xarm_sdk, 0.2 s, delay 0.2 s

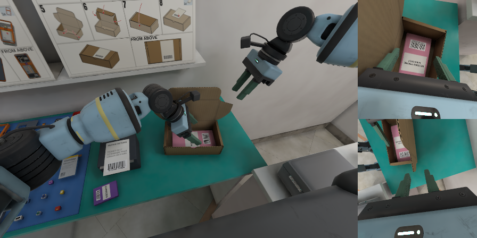R 529 -302 196, 5 38 -92, 99 -12 0, 35. L 490 -150 70, -9 -59 -80, -99 16 0, 85. Base. Head -13 49. Camera 192 -17 504, 64 -15 -75, -22 -97 0
right.set_servo_cartesian([529.1, -302.2, 196.2, 179.8, -22.8, 83.2])
right.set_gripper_position(269)
left.set_servo_cartesian([490.0, -149.8, 70.3, -179.9, -36.4, -99.3])
left.set_gripper_position(658)
base.move(0.0, 0.0, 0.0)
head.move(-12.9, 48.7)

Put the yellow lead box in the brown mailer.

right.set_servo_cartesian([529.2, -302.5, 196.1, 179.8, -22.8, 83.2])
left.set_servo_cartesian([492.7, -72.5, 103.5, -188.0, -29.0, -67.9])
